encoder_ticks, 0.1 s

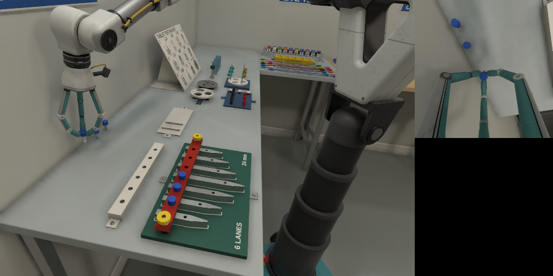R joints 89 43 -111 87 81 -67 -50, 676 -300 86, 14 -8 -99, -13 99 -9, 16, tips 0 -14 199, 11 7 199, -13 8 199. Torso joints 469. Base. Camera 539 383 473, -30 -79 -54, -95 31 7
3065,2532,790,3039,2967,1289,1485,16,0,-14,199,11,7,199,-13,8,199,469,0,0,2048

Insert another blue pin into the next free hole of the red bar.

3091,2569,787,3185,2936,1250,1628,1,0,-8,197,3,3,196,-4,2,196,473,0,0,2048
